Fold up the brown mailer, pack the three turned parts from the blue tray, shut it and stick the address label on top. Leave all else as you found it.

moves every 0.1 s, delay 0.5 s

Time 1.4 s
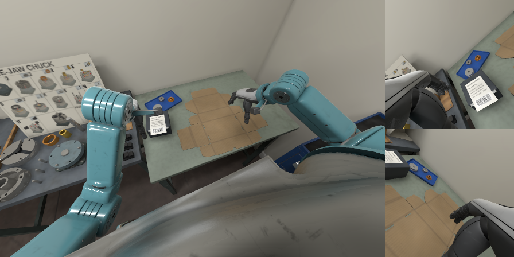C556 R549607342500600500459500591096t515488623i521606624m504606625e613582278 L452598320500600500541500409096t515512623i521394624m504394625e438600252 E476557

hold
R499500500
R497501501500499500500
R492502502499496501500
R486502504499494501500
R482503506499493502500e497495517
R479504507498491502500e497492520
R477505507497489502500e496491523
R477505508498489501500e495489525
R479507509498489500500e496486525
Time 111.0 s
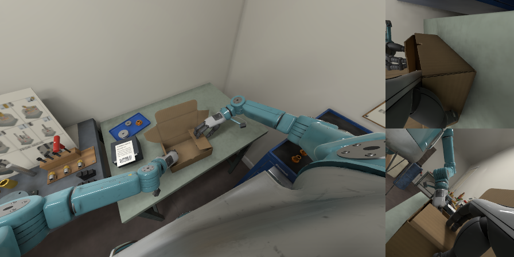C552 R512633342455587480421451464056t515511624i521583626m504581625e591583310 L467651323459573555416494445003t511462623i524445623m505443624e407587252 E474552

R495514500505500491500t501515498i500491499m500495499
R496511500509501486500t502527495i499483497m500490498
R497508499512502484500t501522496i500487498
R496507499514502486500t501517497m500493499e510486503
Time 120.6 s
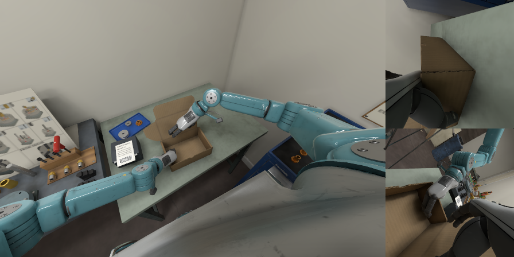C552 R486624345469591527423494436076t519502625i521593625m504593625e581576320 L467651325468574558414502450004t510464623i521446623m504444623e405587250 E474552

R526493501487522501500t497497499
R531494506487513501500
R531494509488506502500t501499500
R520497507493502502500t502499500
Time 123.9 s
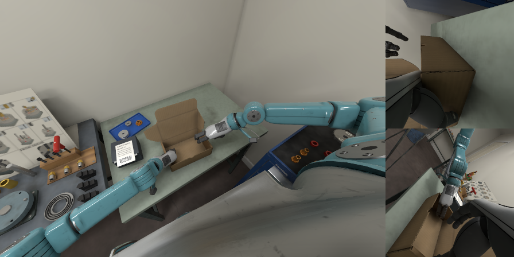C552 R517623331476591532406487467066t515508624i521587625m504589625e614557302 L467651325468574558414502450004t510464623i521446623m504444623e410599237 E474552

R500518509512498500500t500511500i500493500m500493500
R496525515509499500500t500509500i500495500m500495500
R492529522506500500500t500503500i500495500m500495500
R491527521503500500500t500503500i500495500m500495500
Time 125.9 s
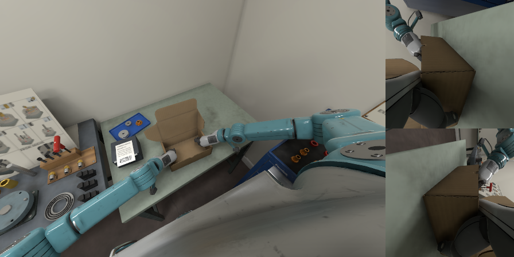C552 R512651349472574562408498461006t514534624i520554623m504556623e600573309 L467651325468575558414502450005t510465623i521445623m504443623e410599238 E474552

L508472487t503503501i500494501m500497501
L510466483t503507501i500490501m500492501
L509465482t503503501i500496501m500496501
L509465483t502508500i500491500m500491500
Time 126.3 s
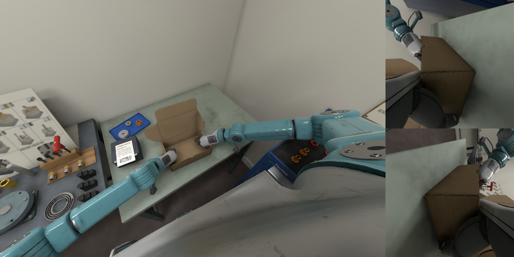C552 R512651349473574561408499461004t514535624i520553623m504555623e601574309 L467651325468575558414501450010t510467623i521442624m504441623e410599238 E474552

L507467485499500500500t501502500i500499500m500498500
L501473493498503498500t501506500i500495500m500494500
L494481502497505497500t501506500i500494500m500494500
L494490505498504497500
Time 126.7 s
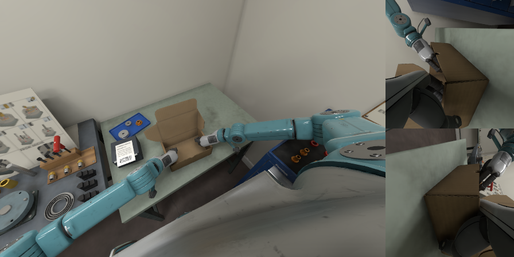C552 R512651349473574561408499461004t514535624i520553623m504555623e601574309 L470639319468574559413502450025t513473624i521433625m504433625e407598236 E474552

Li500497500m500497500
L500500502
Lt500501500
hold
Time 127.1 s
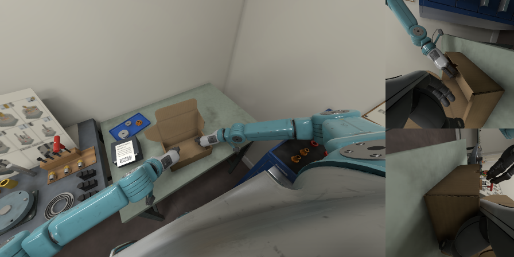C552 R512651349473574561408499461004t514535624i520553623m504555623e601574309 L472627314471576558412503452037t515479624i521427625m504427625e403594237 E474552

hold
hold
L499501502
hold
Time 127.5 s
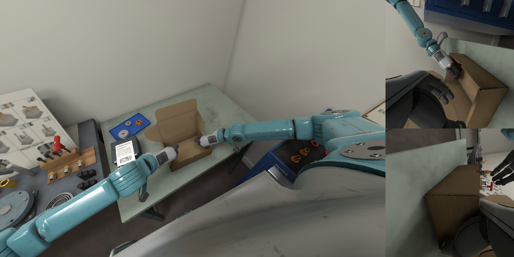C552 R512651349473574561408499461004t514535624i520553623m504555623e601574309 L471625315474577558411504454046t515484624i521423625m504423625e402593238 E474552

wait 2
L494492505497505497500t500503500i500497500m500497500
L488482509494510493500
L482474514493514490500t500506500i500494500m500494500
L481471515492516488500t500502500i500498500m500498500
L480472516491516488500t500506500i500494500m500494500
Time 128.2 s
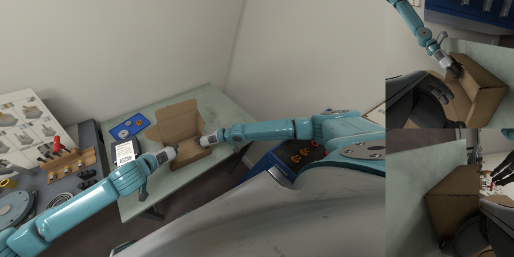C552 R512651349473574561408499461004t514535624i520553623m504555623e601573309 L470625315474577558411504454046t515484624i521423625m504423625e402593238 E474552

L481475517491515489500t500505500e485463511
L481477518492514489500t500503500i500498500m500498500e496483508
L482477519492515488500t500505500i500495500m500495500
L481479520492516488500t500503500i500497500m500497500
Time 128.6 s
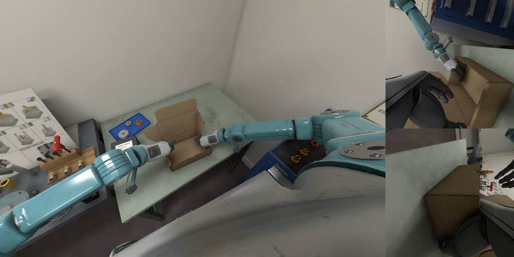C552 R512651349473574561408499461004t514535624i520553623m504555623e601573309 L466618319490583555406510468054t515488624i521418625m504418625e390578242 E474552

L481481521492515488500t500507500i500493500m500493500
L485487520494513490500
L495502515497508494500
L505518509
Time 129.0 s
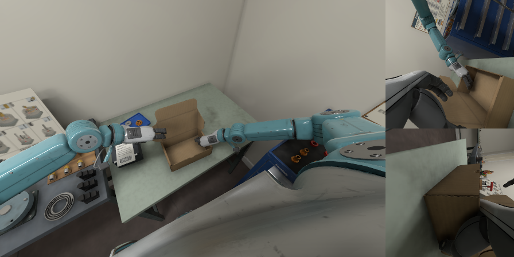C552 R512651349473574561408499461004t514535624i520553623m504555623e601573309 L459607325514589544404523486063t515492624i521414625m504414625e387568246 E474552

L510525506499500500500
L511525506
L511525507
L510523506500497501500
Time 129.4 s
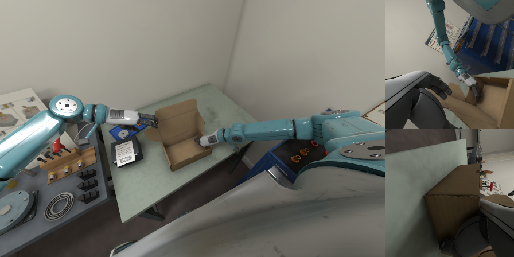C552 R512651349473574561408499461004t514535624i520553623m504555623e601573309 L453600332536588531407537503076t515499624i521407625m504407625e394569254 E474552

L509516502497486501500e494504491
L509508498495475502500
L510505495493472502500
L513505494492474502500
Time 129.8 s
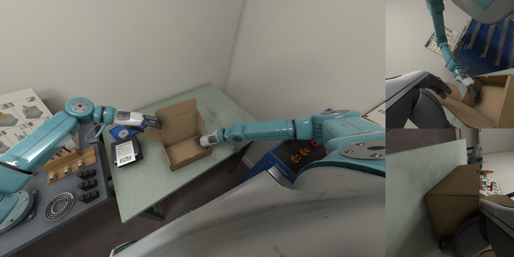C552 R512651349473574561408499461004t514535624i520553623m504555623e601573309 L457610334537588530407538503077t515499624i521407625m504407625e400573257 E474552

L516507495492476502500e492488501
L519507497494478502500e501500502
L521508499495479502500t502498501m499500501e511514503
L525508504496482503500e520520507
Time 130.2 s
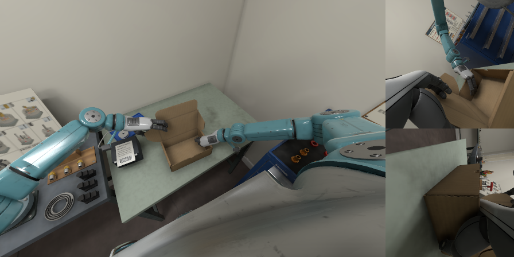C552 R512651350473574561408499461004t514535624i520553623m504555623e601574309 L461616334525591533409534475078t514500624i521407625m504407625e395573252 E474552

L528508509498487504500e527519514
L529508513499495508500t501497500
L527509516501504512500
L524507519503515514500t501496500
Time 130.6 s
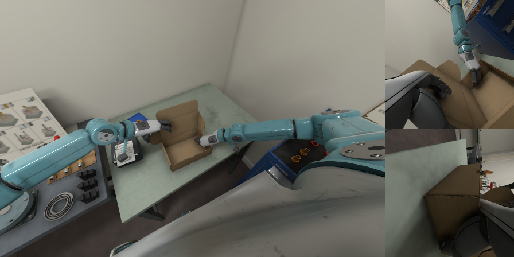C552 R512651349473574561408499461004t514535624i520553623m504555623e601573309 L467618332513594531419528448079t514501624i521407625m504407625e395572253 E474552

L520507520505523514500
L512505520506527511500t501495500
L506505518507527508500
L501502512506518504500t499496500
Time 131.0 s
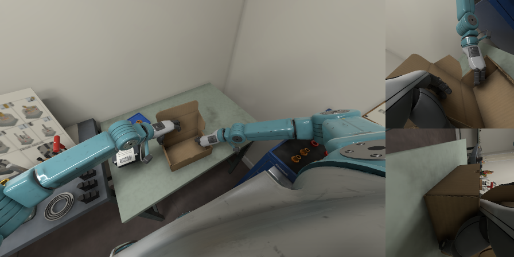C552 R512651349473574561408499461004t514535624i520553623m504555623e601573309 L478621335501596529425520437080t515502624i521407625m504407626e406576261 E474552

Lt497497501
L499501502t496498501
L499501501499498499500t495498501
L497499493496488496500t494499500
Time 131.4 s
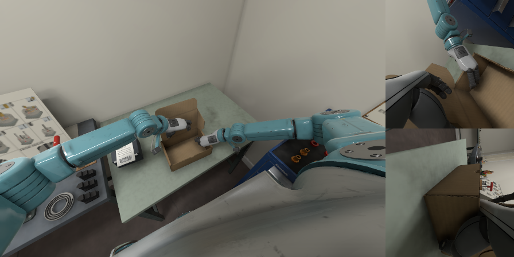C552 R512651349473574561408498461004t514535624i520553623m504555623e601573309 L484623342495593537406508466078t518500624i521407625m504407626e413567270 E474552

L493496485493477493500
L488494481492474490500
L485493481493478489500t498501499
L478494480494486489500t499502499
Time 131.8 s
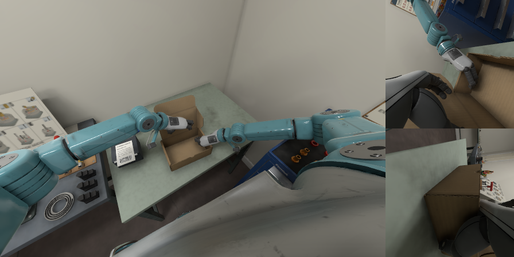C552 R512651350473574561408499461004t514535624i520553623m504555623e601573309 L485623345497591541403507477077t518498625i521407625m504407626e414567270 E474552

L475494480495493489500t500502500
L482497487497498493500t502502500
L493499496498500497500
R501509499
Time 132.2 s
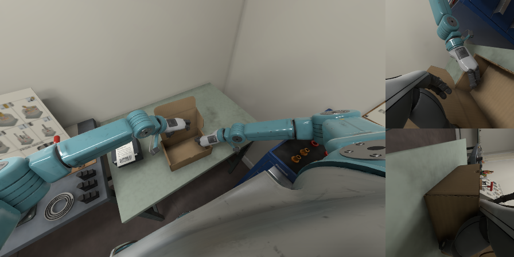C552 R512651349473574561408499461004t514535624i520553623m504555623e601574309 L481621338496595532415514449076t514497625i521407625m504407626e407571264 E474552

hold
hold
hold
L502487499501490499500t500497500i500503500m501503499
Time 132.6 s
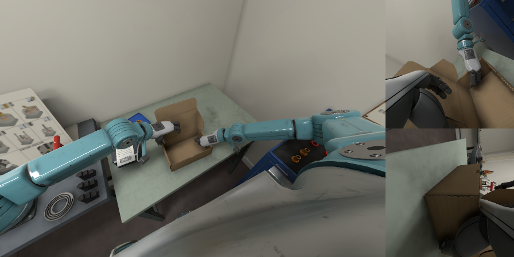C552 R512651350473574561408499461004t514535624i520553623m504555623e601573309 L474619331505596527423521440078t514500624i521407625m504407626e399573257 E474552

L503472497502479497500t501495501m501501500
L503464497502474496500t501487501i500509501m500504500
L503464498502473495500t500496500i500505500m500504500
L504465501502472495500t500498500i500505500m500505500
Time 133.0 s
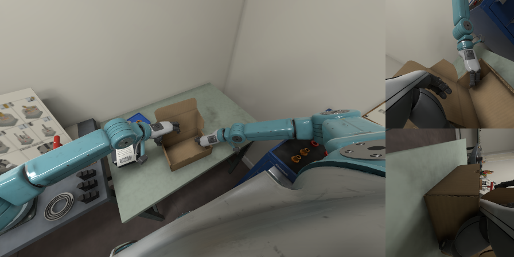C552 R512651350473574561408499461004t514535624i520553623m504555623e601573309 L474619331506596526423521440078t515500624i521407625m504407626e399572257 E474552

L506467505503471495500t500499500i500504500m500505500
L509468511503470496500t500498500i500504500m500505500
L512470515502469495500t500495500i500505500m500505500e542495529
L514471519502468495500t500498500i500505500m500505500e547487532
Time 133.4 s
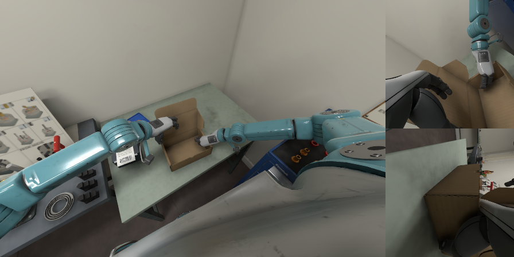C552 R512651350473574561408499461004t514535624i520553623m504555623e601573309 L475607329502596529443525422066t516492625i521413626m504410626e401577256 E474552

L514472522502467495500t500496500i500505500m500505500e547475534
L513475524502469496500t500492500i500505500m500505500e543465532
L509479525502473497500t500490500i500505500m500505500e536461526
L501490528502480498500t500496500i500505500m500505500e523466517
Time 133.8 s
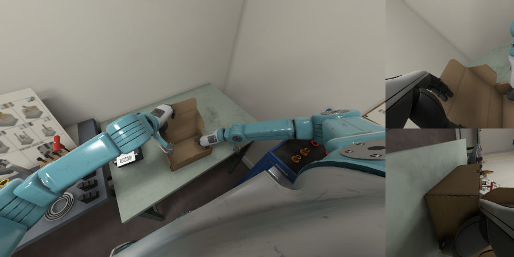C552 R512651350473574561408499461004t514535624i520553623m504555623e601573309 L477593332496594533482531407059t515491625i521418626m504416625e415578264 E474552

L495501528501488498500t500496500i500506500m500507500e510473510
L495513519t500495500i500506500e500484505
L498522508t500492500i500506500m500507500e496494501
L499527502500500500500i500506500m500505500e495499500
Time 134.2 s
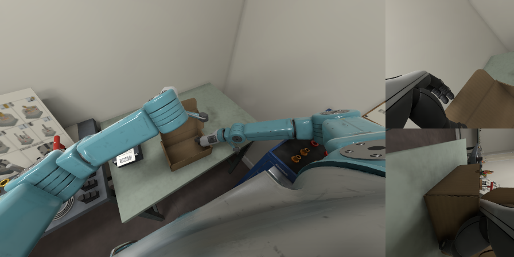C552 R512651349473574561408499461004t514535624i520553623m504555623e601573309 L482582340488594532527534410046t515484625i521424626m504422626e432566277 E474552

L500525500t499494500i500506500m500505500e497499500
L500516500t499494500i500506500m500506500e498500500
L500506501t500494500i500506500m500506500
Lt500493500i500506500m500506500
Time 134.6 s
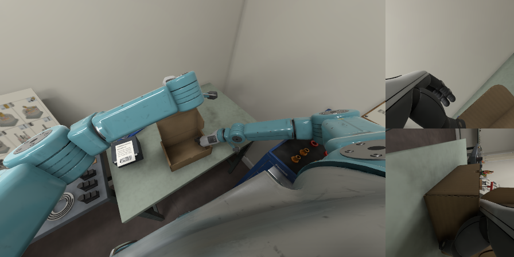C552 R512651350473574561408499461004t514535624i520553623m504555623e601573309 L482584349485594531541534415032t516478625i521431626m504429626e434559280 E474552

Lt500493500i500506500m500506500
Lt500493499i500507499m500506499
Lt500493499i500507499m500506499
Lt500494500m500505500
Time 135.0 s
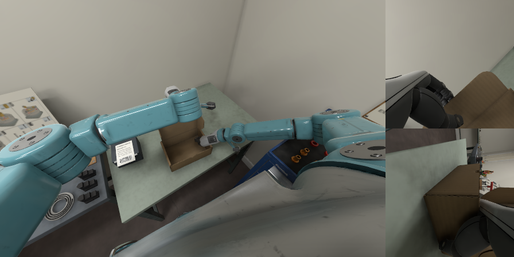C552 R512651349473574561408499461004t514535624i520553623m504555623e601573309 L481591349485594531541534416018t515470625i521439626m504436626e433558280 E474552

Lt500499499i500500499m500504500
Lt501492497i499505498m500501499
Lt502482492i499512495m500504497
Lt503473489i498517493m500506496
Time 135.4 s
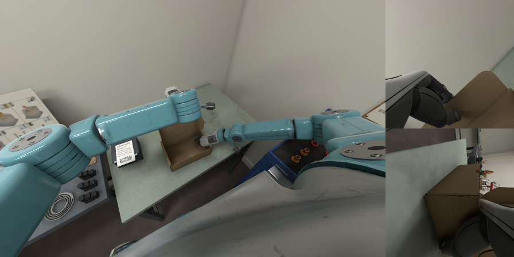C552 R512651349473574561408499461004t514535624i520553623m504555623e601573309 L482591349485594531541534416003t515463625i521446626m504444625e433558280 E474552

L500501501501500501500t503473488i498518492m500508496
L502502496508500504500
L504504490515500507500t504475489
L507507487518500509500e504517495
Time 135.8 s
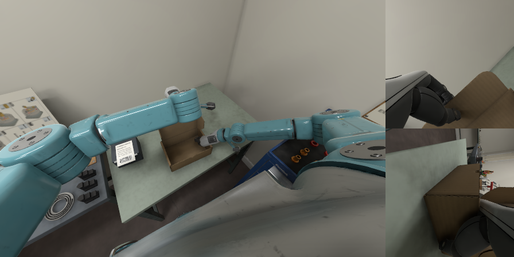C552 R512651350473574561408499461004t514535624i520553623m504555623e601573309 L482591349485594531541534415000t515461625i521447625m504446625e433558280 E474552

L507508489519500509500t501474488m501507496e507525493
L507510491519501510500e508530490
L505512495519501510500e509531488
L503515499519500510500e509531487
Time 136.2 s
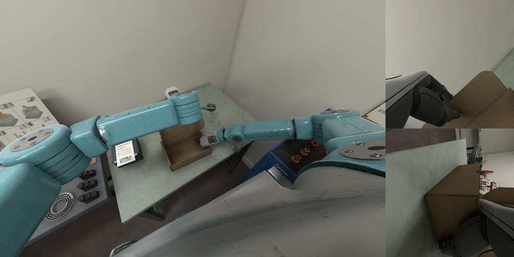C552 R512651350473574561408498461004t514535624i520553623m504555623e601573309 L482592347482591537540542418000t516460624i524448625m503446625e434560279 E474552

L500518503519500510500e509531486
L497525510517501509500t501476489i494519491m501509496e509531484
L494531516516501509500e512530482
L493535517514500508500e516528481
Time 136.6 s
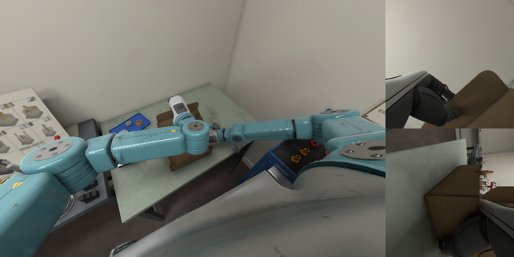C552 R512651350473574561408499461004t514535624i520553623m504555623e601573309 L484593344471574560533567433000t516459624i525447626m504446625e437571276 E474552

L493533515511500507500e519524482
L495523510506501504500e513515488
hold
L499506502499500500500
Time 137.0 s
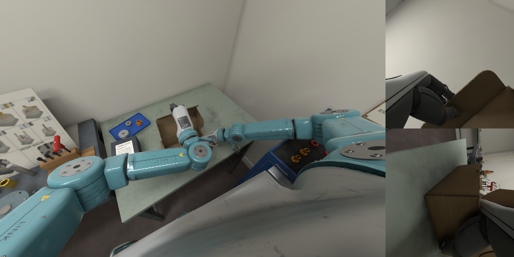C552 R512651350473574561408499461004t514535624i520553623m504555623e601573309 L483598346463552577524586454000t515458624i523447626m504446625e441582270 E474552

L500505501
L503500495496500499500e496505496
L506494488493500497500e492508493
L507488485490500496500e491510491
